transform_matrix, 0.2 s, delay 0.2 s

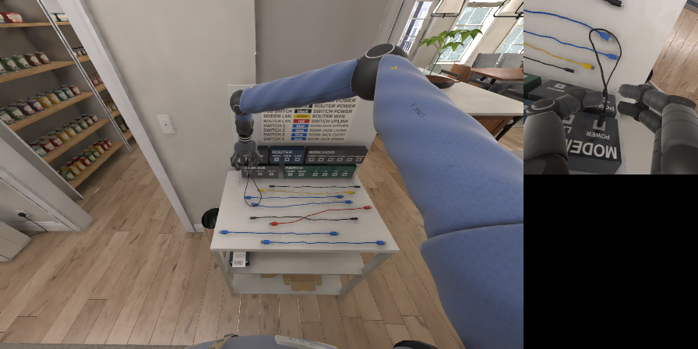R 855 79 214, 8 3 -100, -22 98 1, 22, tips 0 -23 159, 15 21 160, -15 22 160. Base. Head 0 42. Camera 142 -3 810, 74 0 -67, 0 -100 0
matrix: -0.973 -0.216 0.085 0.855 -0.214 0.976 0.033 0.079 -0.090 0.014 -0.996 0.214; gripper: 0.022; thumb: 0.000 -0.023 0.159; index: 0.015 0.021 0.160; middle: -0.015 0.022 0.160
base: 0.000 0.000 0.000
head: 0.000 0.734

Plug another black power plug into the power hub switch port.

matrix: -0.865 -0.497 0.066 0.813 -0.494 0.868 0.057 0.077 -0.086 0.017 -0.996 0.189
head: 0.002 0.733
